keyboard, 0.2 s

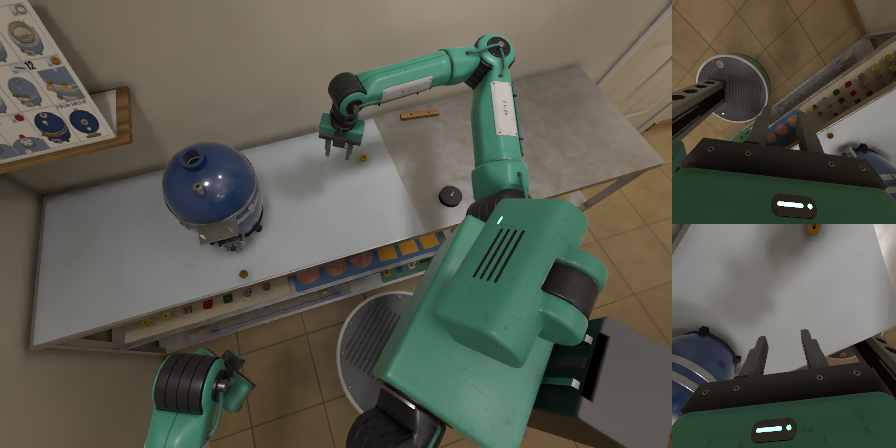R -1 731 553, -10 99 -2, 98 10 -16, 47. L -203 688 -20, 0 100 0, -84 0 54, 35. Base. Camera 940, -1 91 41, 100 1 0

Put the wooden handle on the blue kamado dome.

R> d32 f15 w33 e7 j1
